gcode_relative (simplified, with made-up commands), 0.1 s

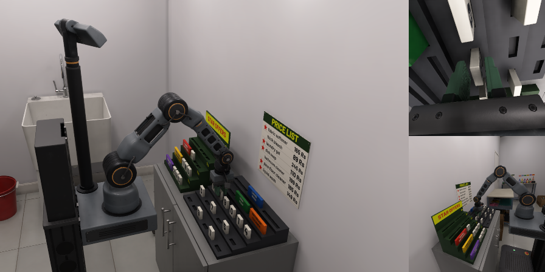R 508 17 82, 0 1 -100, -100 1 0, 25. Base. Camera -90 -1188 978, 35 84 -42, 93 -37 4

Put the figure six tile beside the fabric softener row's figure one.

G91 G1 X0.0 Y0.0 Z0.0 A0.0 B0.0 C0.0 S0.0
